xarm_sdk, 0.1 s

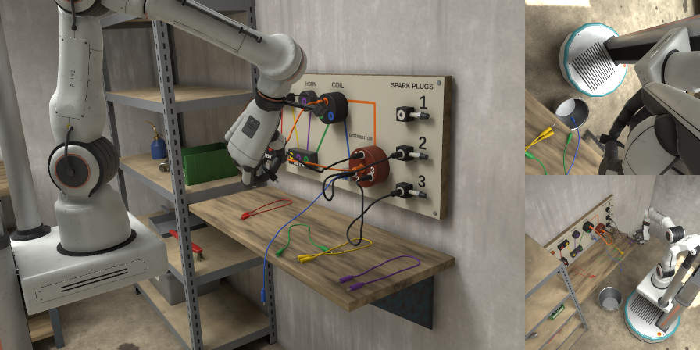R 444 -130 1024, 52 48 -71, -83 10 -54, 0, tips 25 50 154, 26 79 156, 9 64 89, -14 61 79, -31 60 72. Base. Camera -118 -1049 1315, 49 83 -26, 85 -52 -7
arm.set_servo_cartesian([444.5, -130.3, 1024.3, -142.6, 26.8, -77.5])
arm.set_gripper_position(0)
arm.move_thumb(24.8, 50.2, 154.2)
arm.move_index(26.0, 78.7, 156.4)
arm.move_middle(9.0, 63.9, 89.1)
arm.move_ring(-14.3, 60.8, 79.0)
arm.move_little(-31.4, 59.6, 71.9)
base.move(0.0, 0.0, 0.0)

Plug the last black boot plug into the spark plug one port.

arm.set_servo_cartesian([464.9, -146.5, 1054.1, -140.3, 20.9, -69.1])
arm.move_thumb(28.6, 75.1, 140.3)
arm.move_index(30.9, 54.9, 141.4)
arm.move_middle(9.0, 64.0, 89.1)
arm.move_ring(-14.5, 61.2, 78.6)
arm.move_little(-30.6, 59.0, 72.8)
